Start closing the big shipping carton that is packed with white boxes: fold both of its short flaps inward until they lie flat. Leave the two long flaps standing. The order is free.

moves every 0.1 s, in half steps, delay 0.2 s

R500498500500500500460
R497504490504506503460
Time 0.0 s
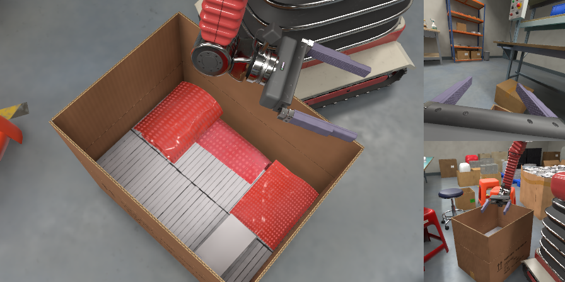C567 R574662335593517469468503405128

R492512475507514505460
R489520459512522510500
R486524449513528513460
R485526443516532514460
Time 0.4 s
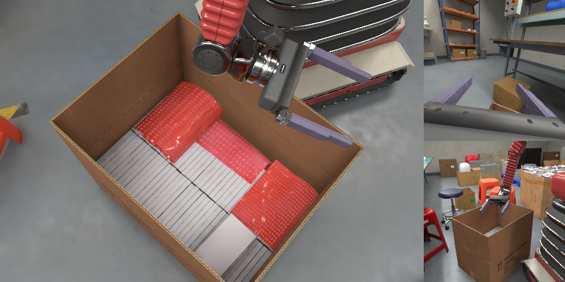C567 R573665330589523461459506409118

R482526442516532514460
R482526442516532514460
R482526442516532514460
R482526442516532514460
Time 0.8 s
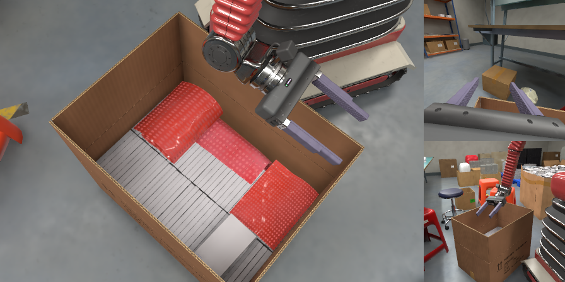C567 R569671317575537445438511422082

R482526442516532514460
R483526444517532516460
R483526444517532516460
R484526445516532514460
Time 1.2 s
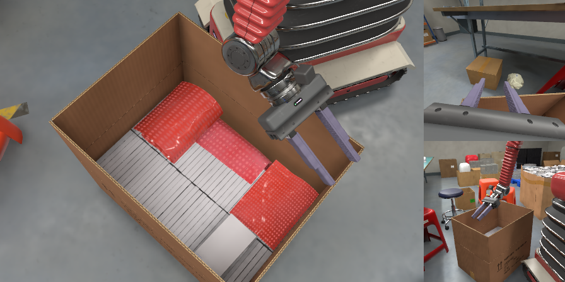C567 R566677304556551435420512441046

R485528447516534514463
R484530450516534514500
R485530452516532514500
R487532455517532516500
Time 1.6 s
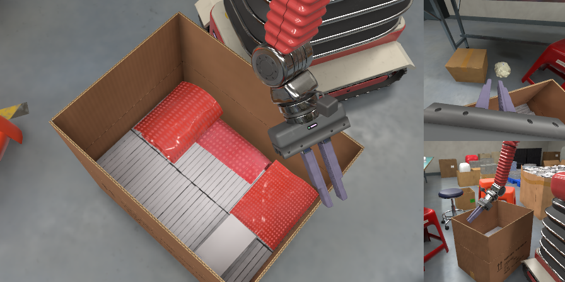C567 R562684292534564431407509463010

R489534459517532516500
R490530467513528513500
R492522475510522511500
R495514485506514508500
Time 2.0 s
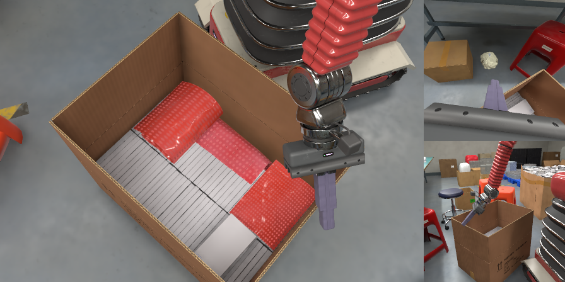C567 R560691284512574434401503486000

hold
hold
R500496500500500500500
hold
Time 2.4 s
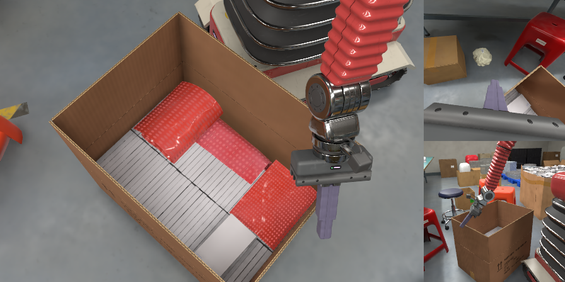C567 R559693282505576436400500492000

R500504500
R496528502
R491550504502502499500
R477556516
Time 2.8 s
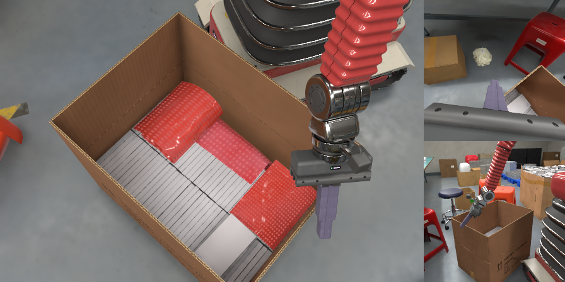C567 R559696282505576436400500492000

R465546528503502501500
R455526540
R446522549
R438526555504500498500
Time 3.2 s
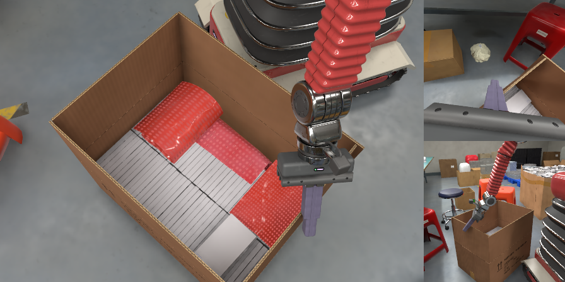C567 R552704287504578437400499493000

R432532561504502498500
R430540561502502499500
R433550562502502499500
R437558558503502501500
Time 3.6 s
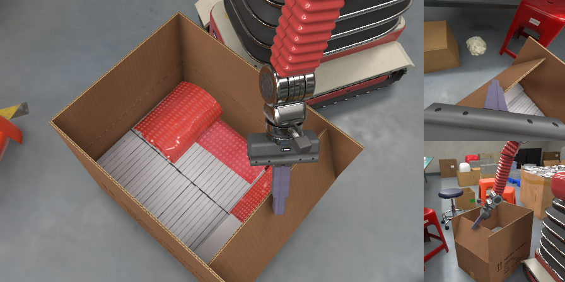C567 R537710300503579439400500494000

R443566553504502500500
R451574545
R459580538503502501500
R470578530503502501500
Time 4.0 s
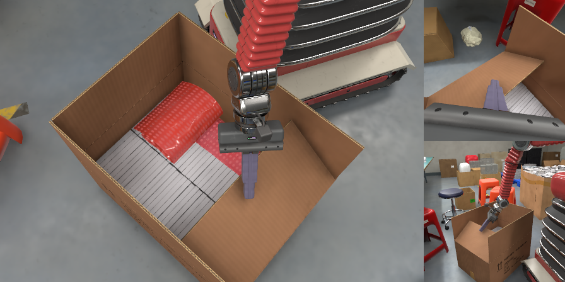C567 R525725311503580441400500495000

R478570520503502501500
R486558512
R493548508501502502500
R496538504
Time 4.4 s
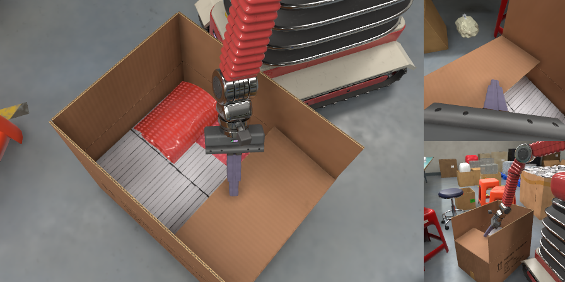C567 R519742316502582442400500497000

R499528503
R499500498500500500510
R501502502500500500505
hold
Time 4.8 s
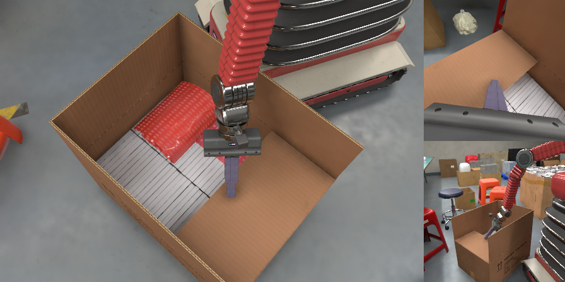C567 R519745316502582442400500497000

hold
R500498500
hold
hold
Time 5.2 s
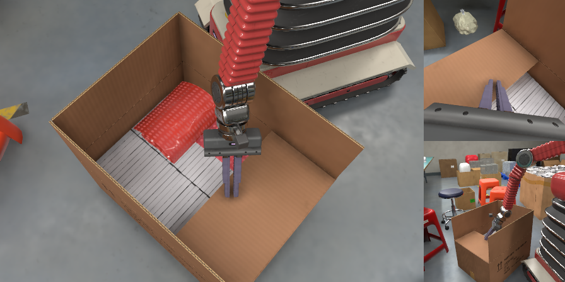C567 R519745317502582442400500497006

R492468506
R481438516500502500500
R465416524500504500500
R456408533500506500500
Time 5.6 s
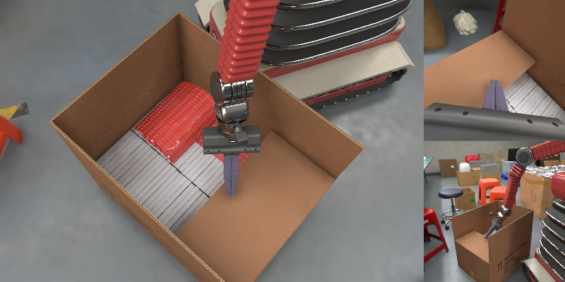C567 R517738318501582442400500498000

R449404536500510500500
R442410540500512500500
R436416543499512498500
R434420546499514498500
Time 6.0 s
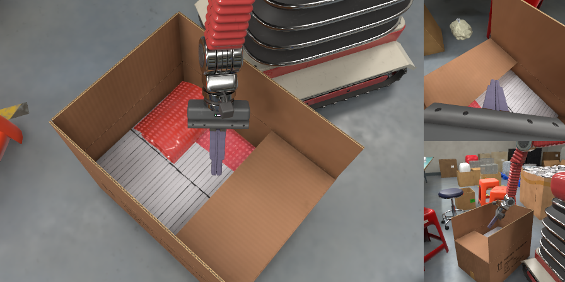C567 R506719326497581442400499505000

R428426549500514500500
R426432552500514500500
R422438554500516500500
R420442555500516500500
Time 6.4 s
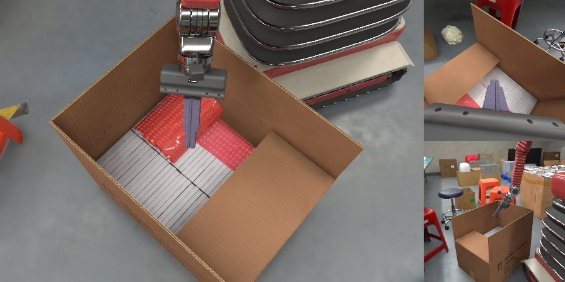C567 R490703337491581442401500515000

R417450559500514500500
R415458562500514500500
R414466565500514500500
R412472566501514502500
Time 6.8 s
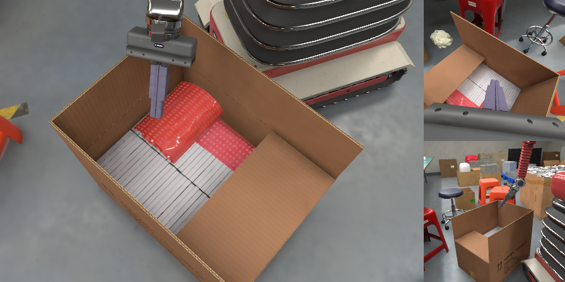C567 R472693350485581443403500526000

R413484568501512502500
R413492568498510501500
R414504569498508501500
R417510568500506500500
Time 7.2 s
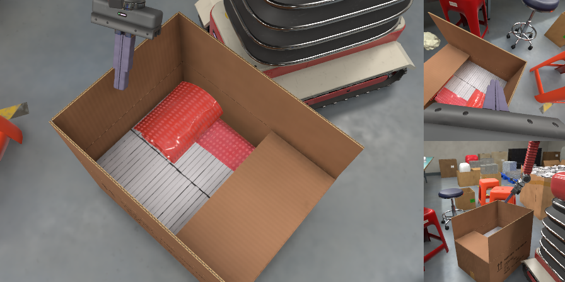C567 R453689364480580444406500534000

R434516557
R452514542501502502500
R476508523
hold
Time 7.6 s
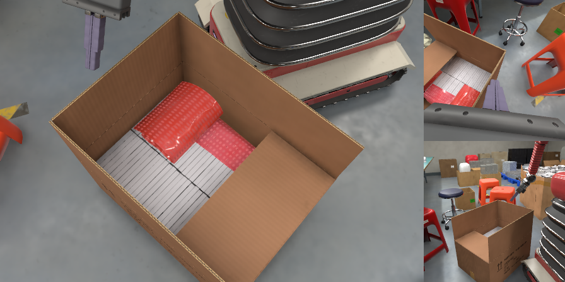C567 R438692377478580445407500537000

hold
hold
hold
hold
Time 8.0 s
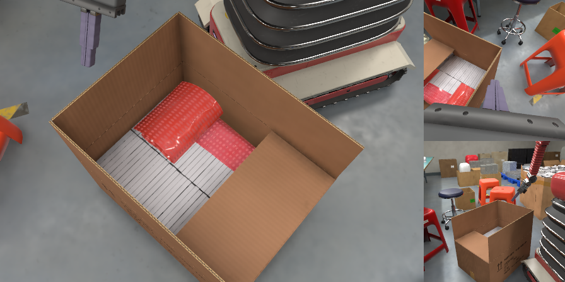C567 R437693378478580445407500537000

R500496500
hold
R502496499
hold
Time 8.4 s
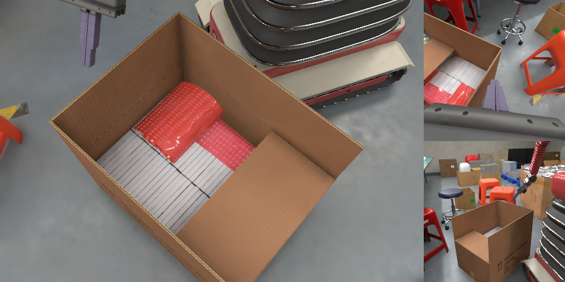C567 R437693378478580445407500537000

R500496500
R500502500
R505526497
R513552494
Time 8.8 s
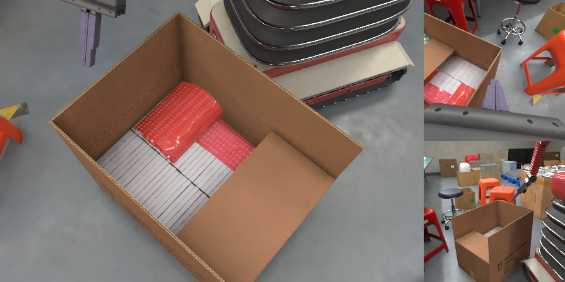C567 R437693378478580445407500537000

R529556481
R542544468500500500500
R551526459502500499500
R557512452
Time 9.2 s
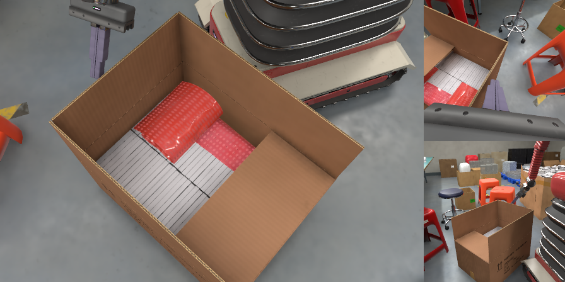C567 R443704373478580445407500537000

R566512440
R575524434500498500500
R575538434
R570550439502498499500
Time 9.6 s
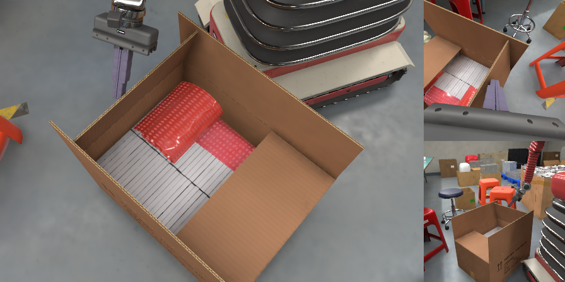C567 R457708361478581446407500537000

R564564444
R557574449
R548584458
R538586468500498500500
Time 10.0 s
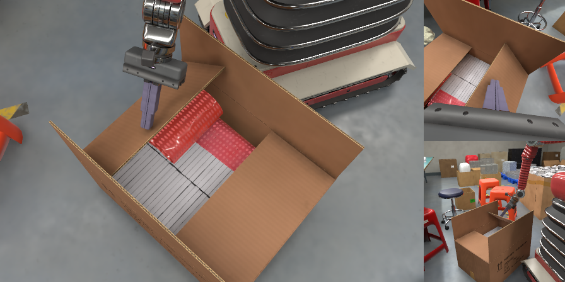C567 R471722348479582446407500536000

R526578480
R516564488500500500500
R510552493
R504540496
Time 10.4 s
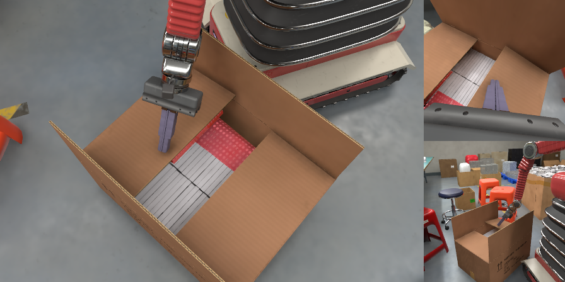C567 R477740343480582446406500535000

R502520499
R500504500
hold
hold
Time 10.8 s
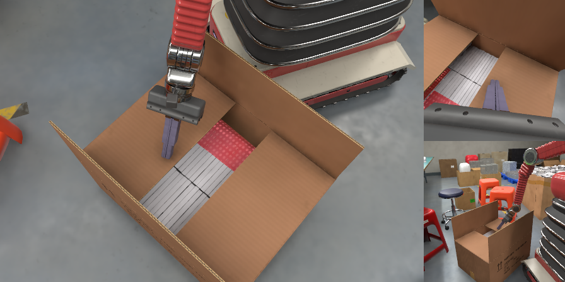C567 R478745343480582446406500535000

R501472502502500499540
R504438504502500499540
R505408506500500500540
R511394513500498500540
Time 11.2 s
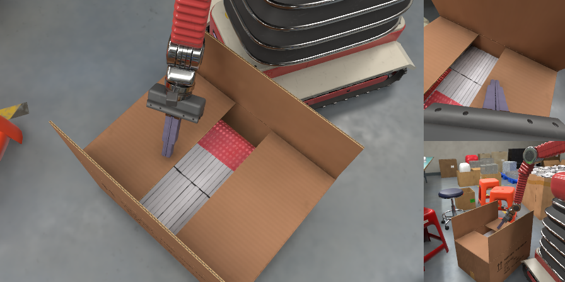C567 R479739343480582447406500535000

R512386514500498500540
R516388519500500500540
R520390522500500500540
R521390525500498500540
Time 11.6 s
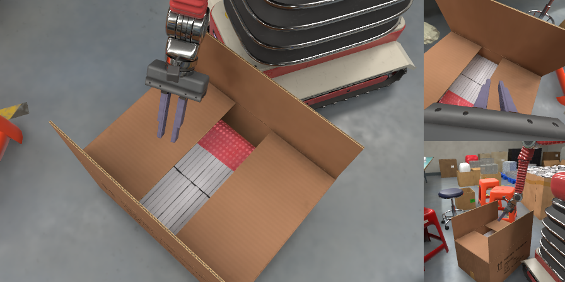C567 R481716346480582446406500535032

R523390529500498500540
R527394531499498498540
R530396534499498498540
R530400534500498500540
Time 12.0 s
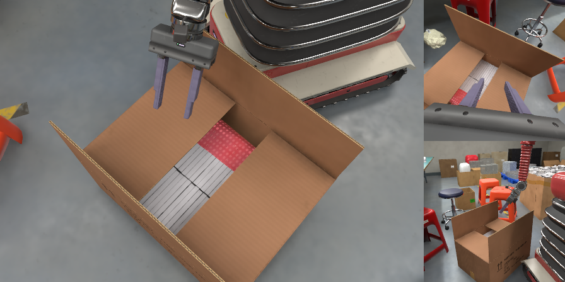C567 R486693353480582446406500534068

R527418531500500500540
R521440525500500500540
R512466514502500499533
R504486504
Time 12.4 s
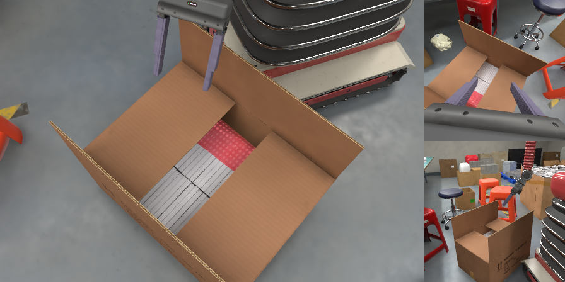C567 R492676359480582446406499534104

hold
hold
hold
hold
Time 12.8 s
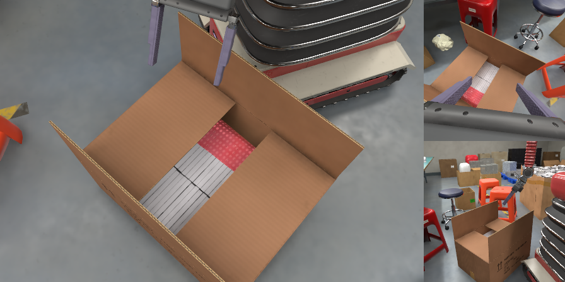C567 R492675360480582446406499534128

hold
R498498501
hold
hold
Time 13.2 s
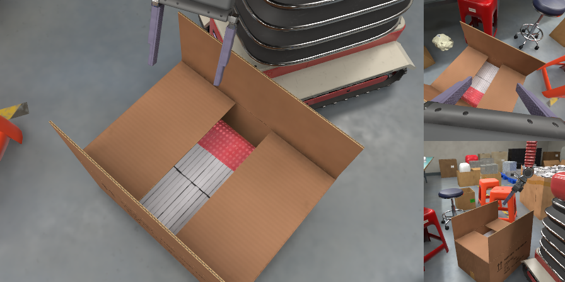C567 R492675360480582446406500534128

hold
hold
hold
hold
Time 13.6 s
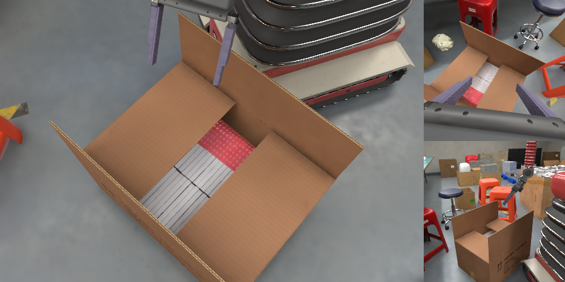C567 R492675360480582446406500534128

hold
hold
hold
hold
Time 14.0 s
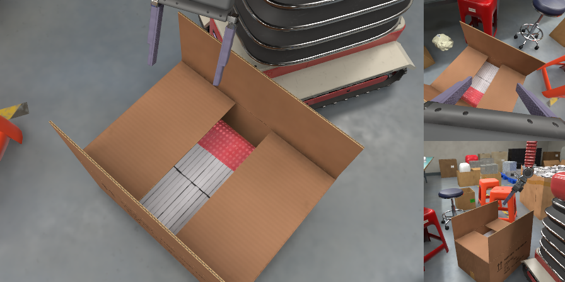C567 R492675360480582446406500534128

hold
hold
hold
hold
